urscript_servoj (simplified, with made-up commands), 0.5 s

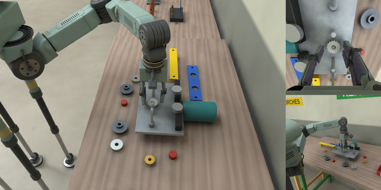R joints -44 106 77 102 71 98 28, 695 -86 95, 0 0 -100, -100 0 0, 49. Torso joints 602. Base. Camera 708 -646 670, -6 70 -71, 100 7 -1
servoj([-0.7608, 1.8532, 1.3499, 1.7877, 1.2473, 1.7148, 0.4922])
rq_move(150)
set_torso([0.602])
set_base([0.000, 0.000, 0.0000])

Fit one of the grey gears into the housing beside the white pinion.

servoj([-0.9044, 1.9081, 1.2055, 1.8515, 1.1369, 1.8025, 0.5138])
rq_move(180)
